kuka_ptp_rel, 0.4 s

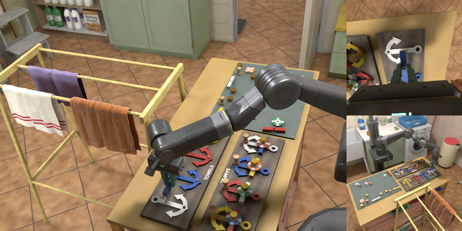R joints -38 71 32 0 78 -52, 674 401 107, 0 -1 -100, 100 1 0, 15. Torso joints 537. Base. Camera 199 1127 1109, 39 -67 -64, -90 -41 -12

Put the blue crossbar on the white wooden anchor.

PTP_REL {A1 -1.07, A2 6.06, A3 -8.13, A4 0.01, A5 2.05, A6 1.06}
GRIP(9.5)
